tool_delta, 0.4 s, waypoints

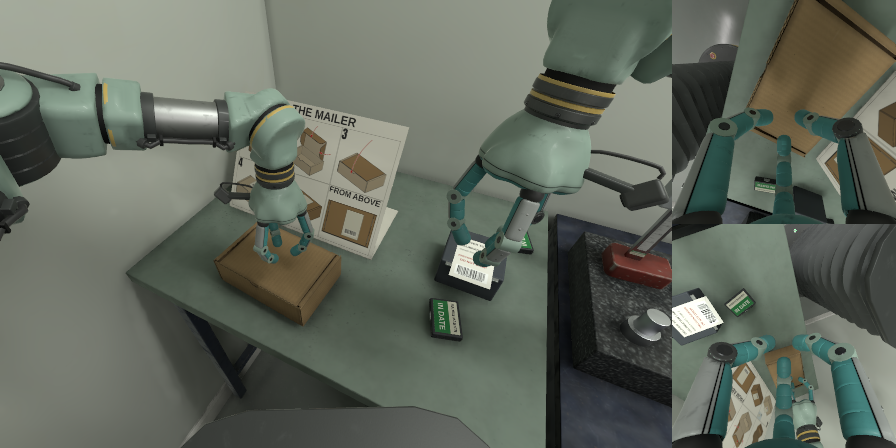R 169 272 247, -18 97 -14, -94 -21 -27, 24, tips 0 -20 146, 17 10 147, -17 10 147. L -101 441 389, -5 100 -8, -48 5 87, 30, tips 0 23 147, 20 -11 147, -20 -11 147. Base. Camera 571, 0 70 72, 100 0 0

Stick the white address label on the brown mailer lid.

R507501499500499500500t500500500i500500500m500500500 L502495497499500500500i500500500m500500500 B438525410
